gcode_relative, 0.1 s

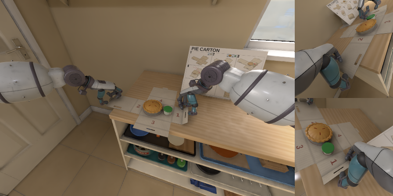R 734 29 13, -30 -12 -95, 70 64 -31, 31, tips 23 22 136, 24 93 137, 8 54 93. L 648 460 5, 11 -2 -99, -87 47 -11, 31, tips 24 -22 136, 24 -94 137, 8 -55 93. Base. Head 25 38. Camera 253 36 452, 71 33 -62, 42 -91 0

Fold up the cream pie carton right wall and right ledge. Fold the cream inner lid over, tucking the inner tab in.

T1 G91 G1 X-0.5 Y1.0 Z0.3 A0.1 B1.3 C-2.9 S31.0
